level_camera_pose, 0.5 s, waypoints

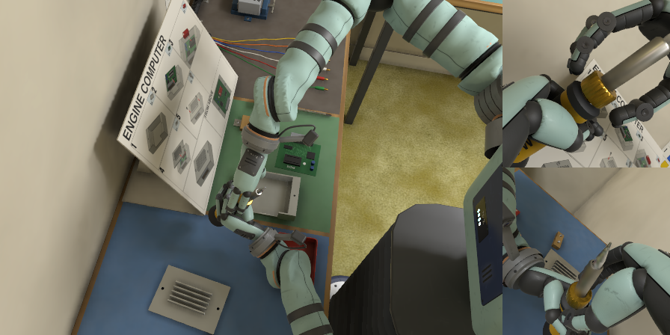R 36 744 367, -5 100 -5, -45 -7 -89, 37, tips 13 14 104, 18 64 105, 3 64 106. L 11 774 413, -15 -26 96, 96 17 20, 0, tips 12 -43 99, 17 -32 101, 4 -36 102. Base. Camera 1736, 6 86 50, 100 -6 0
R509686342495600495455493411037t500500500i500500500m500500500 L503693353485474596596517520000t500500500i500500500m500500500 B500500500

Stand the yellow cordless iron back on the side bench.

R509686341494593536547535419028t500504500i500494500m500496499 L503693353485475596597517520000t514475482i497521484m501508494
